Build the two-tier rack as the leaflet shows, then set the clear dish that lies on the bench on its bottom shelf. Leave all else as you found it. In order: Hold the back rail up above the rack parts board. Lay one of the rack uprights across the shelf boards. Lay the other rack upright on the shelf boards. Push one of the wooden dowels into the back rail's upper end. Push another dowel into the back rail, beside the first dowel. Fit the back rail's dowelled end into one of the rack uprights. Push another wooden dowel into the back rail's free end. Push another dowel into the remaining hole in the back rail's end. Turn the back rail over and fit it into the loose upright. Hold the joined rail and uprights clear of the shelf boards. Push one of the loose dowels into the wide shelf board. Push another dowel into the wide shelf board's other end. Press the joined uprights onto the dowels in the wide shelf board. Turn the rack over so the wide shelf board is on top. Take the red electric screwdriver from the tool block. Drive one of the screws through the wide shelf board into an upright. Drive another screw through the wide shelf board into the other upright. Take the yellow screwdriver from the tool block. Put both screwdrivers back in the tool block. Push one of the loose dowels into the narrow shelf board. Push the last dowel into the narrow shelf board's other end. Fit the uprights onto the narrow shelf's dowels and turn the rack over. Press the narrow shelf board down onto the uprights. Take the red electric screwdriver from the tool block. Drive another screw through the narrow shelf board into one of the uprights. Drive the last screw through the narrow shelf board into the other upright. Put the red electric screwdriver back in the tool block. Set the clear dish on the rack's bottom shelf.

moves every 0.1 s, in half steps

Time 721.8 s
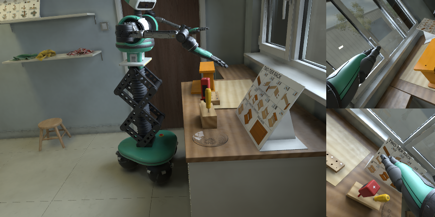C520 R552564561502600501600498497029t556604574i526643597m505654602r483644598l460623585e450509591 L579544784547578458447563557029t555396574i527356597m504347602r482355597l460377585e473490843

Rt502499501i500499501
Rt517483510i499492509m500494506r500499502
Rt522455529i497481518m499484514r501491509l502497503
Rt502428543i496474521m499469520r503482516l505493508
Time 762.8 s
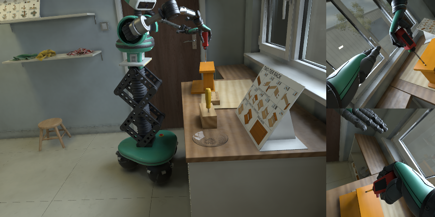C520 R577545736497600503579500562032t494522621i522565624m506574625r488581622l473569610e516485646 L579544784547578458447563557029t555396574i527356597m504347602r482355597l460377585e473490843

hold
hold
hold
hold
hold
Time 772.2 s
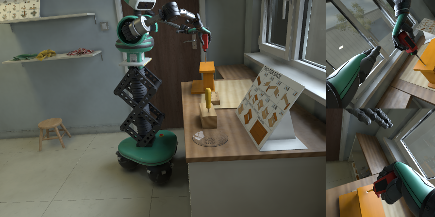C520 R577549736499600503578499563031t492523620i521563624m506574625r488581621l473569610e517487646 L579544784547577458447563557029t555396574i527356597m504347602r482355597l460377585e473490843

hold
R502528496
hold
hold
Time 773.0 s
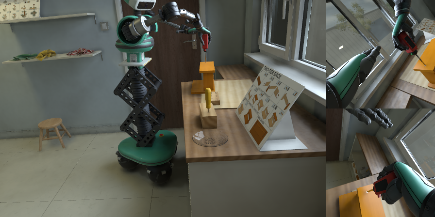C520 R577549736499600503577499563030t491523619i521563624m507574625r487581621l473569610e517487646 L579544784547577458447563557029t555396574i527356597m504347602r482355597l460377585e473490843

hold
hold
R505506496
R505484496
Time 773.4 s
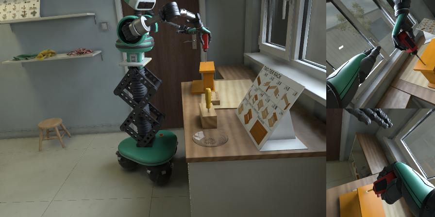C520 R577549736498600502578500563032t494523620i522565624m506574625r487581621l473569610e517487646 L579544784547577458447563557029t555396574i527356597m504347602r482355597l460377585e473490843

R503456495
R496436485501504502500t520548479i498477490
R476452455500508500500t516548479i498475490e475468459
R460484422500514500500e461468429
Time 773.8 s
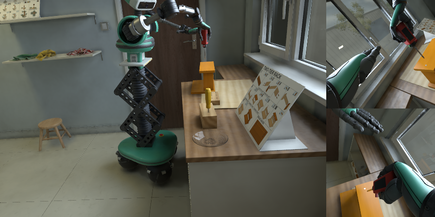C520 R574540729497600503581501559034t499522622i520567625m505575625r486579622l473569610e514483642 L579545785547577458447563557029t555396574i527356597m504347602r482355597l460377585e473490843

R452502402500516500500t515547480e453480412
R453508397500516500500e449492410
R453510397498516501500t514547480r502494499e444498414
R453508400498514501500e439500421
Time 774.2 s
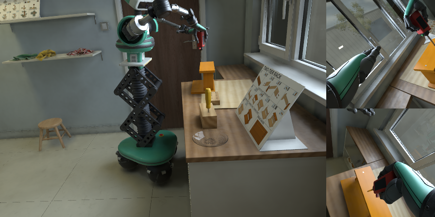C520 R564542708498600503587500549033t496523621i520567625m505575625r486580621l473569610e503481623 L579544784547578458447563557029t555396574i527356597m504347602r482355597l460377585e473490843

R453510400498514501500t514546480e432506421
R453508400500516503500e427512425
R456508397500516503500e422520429
R460510396498516501500t516545482i500477490r502493499e418528433
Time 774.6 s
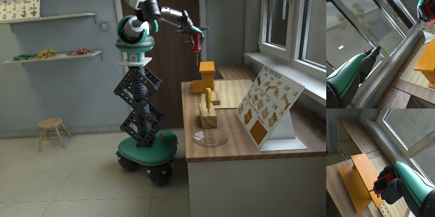C520 R555544687498600504592501539032t493523620i520565625m505574625r487581621l473569610e487483607 L579544784547577458447563557029t555396574i527356597m504347602r482355597l460377585e473490843

R468510393498516501500e416538440
R476510391498516501500e415542448
R481510390498516501500
R482510389498516501500i499479492
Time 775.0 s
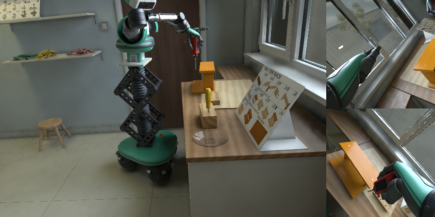C520 R549546664498600505596501527031t491524620i521564624m506574625r487581621l473569610e468493595 L579545784547578458447563557029t555396574i527356597m504347602r482355597l460377585e473490843

R481510387497516503500
R481510387497516503500
R481510390498516501500
R481510390498516501500
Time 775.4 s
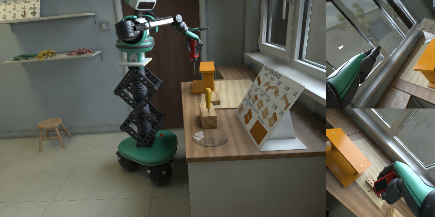C520 R545549641498600505599501516031t491524620i521564624m506574625r487581621l473569610e451505591 L579544784547578458447563557029t555396574i527356597m504347602r482355597l460377585e473490843

R481510390498518501500
R481510390498518501500
R485510389497516500500
R491508389497516500500t517544483i499479491e466534509
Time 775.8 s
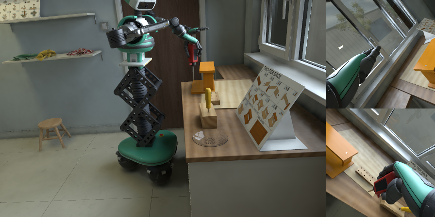C520 R541551617498600504600502503031t491524620i521564624m506574625r487582621l473569610e438514592 L579544784547578458447563557029t555396574i527356597m504347602r482355597l460377585e473490843

R499508390498516501500e481522505
R508508391498516501500
R510510392498516501500
R512508390497516500500
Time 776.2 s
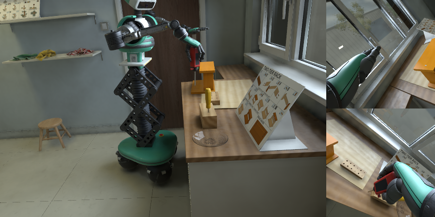C520 R543553594498600505600503492030t490524619i520564624m506574625r487582621l473569610e435517592 L579545784547578458447563557029t555396574i527356597m504347602r482355597l460377585e473490843

R512508390497516500500
R511508396497516500500
R511506402497516500500
R510506410499514498500
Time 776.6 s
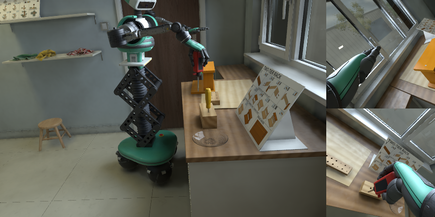C520 R545556572498600505598503480030t490524619i520564624m506574625r487582621l473569610e439514592 L579544784547578458447563557029t555396574i527356597m504347602r482355597l460377585e473490843

R508514424499510498500
R508524443497508500500
R505536468
R501546492
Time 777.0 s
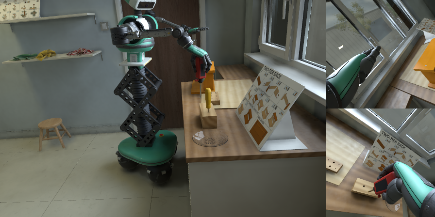C520 R546563561498600505597503476030t490524619i520564624m506574625r487582621l473569610e443511591 L579544784547578458447563557029t555396574i527356597m504347602r482355597l460377585e473490843

R498544501
R500534503
R498518501
hold
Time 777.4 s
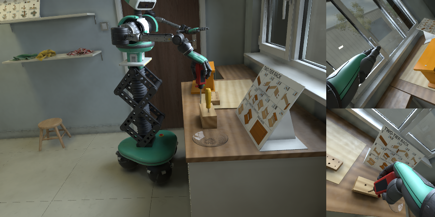C520 R545569561499600504597502476030t490524619i520564624m506574625r487582621l473569610e443512591 L579545784547578458447563557029t555396574i527356597m504347602r482355597l460377585e473490843

R501498502
hold
hold
R508500504
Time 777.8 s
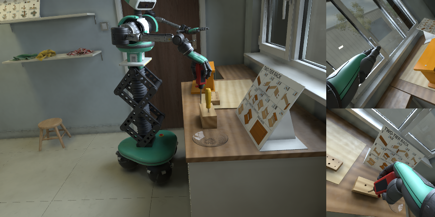C520 R546569561499600504597502476030t490524619i520564624m506574625r487582621l473569610e443512591 L579545784547578458447563557029t555396574i527356597m504347602r482355597l460377585e473490843

R519504508502500499500
R526504510
R526504510
R522504508500498497500
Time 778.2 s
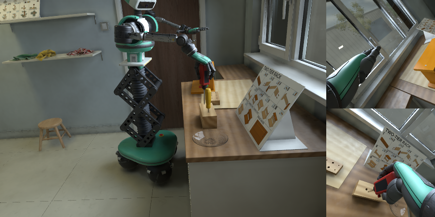C520 R551571563499600505597502476030t490524619i520564624m506574625r487582621l473569610e448510591 L579545784547578458447563557029t555396574i527356597m504347602r482355597l460377585e473490843

R518504509
R511504504
R505504503
hold
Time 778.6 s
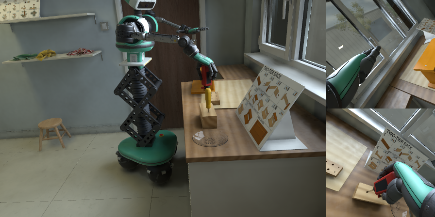C520 R553572564500600506597501477030t490524619i520564624m506574625r487582621l473569610e450509591 L579545784547578458447563557029t555396574i527356597m504347602r482355597l460377585e473490843

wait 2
R499498498
R499502498500498500500
R499506498
R499508498
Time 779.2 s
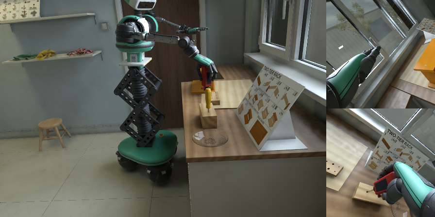C520 R553573564500600506597501477030t490524619i520564624m506574625r487582621l473569610e451509591 L579545784547578458447563557029t555396574i527356597m504347602r482355597l460377585e473490843

R500508500
R498508501
R498504501
hold
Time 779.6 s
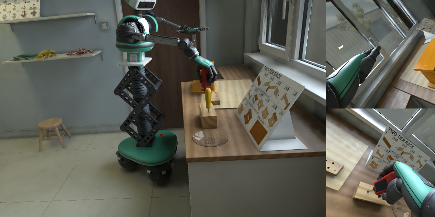C520 R553576564500600506597501477030t490524619i520564624m506574625r487582621l473569610e451509591 L579545784547578458447563557029t555396574i527356597m504347602r482355597l460377585e473490843

R500498500
hold
Rm500483495r500493500
R500506500
R500524500
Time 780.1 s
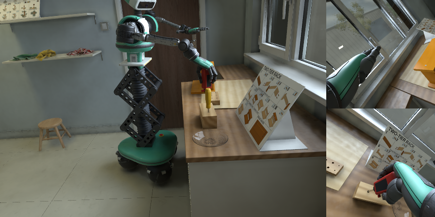C520 R553577564500600506597501478030t490524619i520564624m507574625r487582622l473569610e451509591 L579545784547578458447563557029t555396574i527356597m504347602r482355597l460377585e473490843

R500538500
R500542500
R500536500
R498528501e507514502
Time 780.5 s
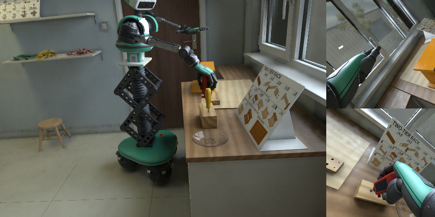C520 R553586564500600506597501478030t490524619i520563624m507574625r487582622l473569610e454510591 L579545784547578458447563557029t555396574i527356597m504347602r482355597l460377585e473490843

R498518501
hold
R500498500
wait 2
R500498500
